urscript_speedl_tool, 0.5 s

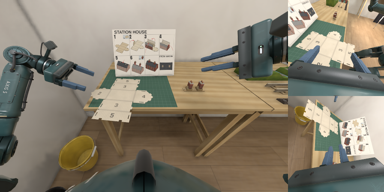R 191 121 285, -62 52 59, -12 -80 58, 20. L -248 223 361, 87 48 9, 8 4 -100, 101. Base. Head 0 41. Camera 352, 0 66 75, 100 0 0

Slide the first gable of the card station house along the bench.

speedl(in_tool([0.065, -0.076, 0.105, -0.12, 0.51, -0.43]), a=5) # right
rq_move(210) # right
speedl(in_tool([-0.051, -0.056, 0.040, -0.17, -0.22, 0.07]), a=5) # left
rq_move(21) # left
set_base([0.000, 0.000, 0.000])
set_head([0.00, 0.00])
